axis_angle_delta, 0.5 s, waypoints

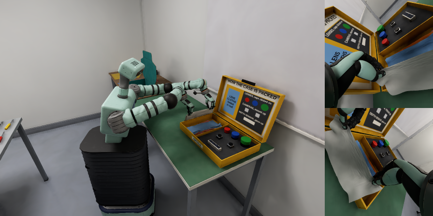R 535 100 931, 0 0 -100, 70 -71 0, 0, tips 13 33 106, 18 44 106, 2 41 106. L 700 174 932, 1 0 -100, -70 71 -1, 0, tips 14 -35 103, 17 -46 104, 4 -48 104. Base. Camera 363 -999 1556, -2 89 -46, 100 0 -4

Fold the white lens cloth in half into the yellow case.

right position: 0.1 -0.3 -0.2; rotation: -0.74 0.67 0.04 0.1; thumb: 0.1 1.8 -0.6; index: -0.2 -1.2 -0.5; middle: 0.2 -0.6 -0.3
left position: 0.1 -0.3 -0.2; rotation: -0.62 0.79 -0.01 0.1; gripper: 0.0; thumb: 0.0 -0.5 -0.1; index: -0.1 0.3 -0.1; middle: 0.0 0.1 0.0
base: 0.0 0.0 0.0
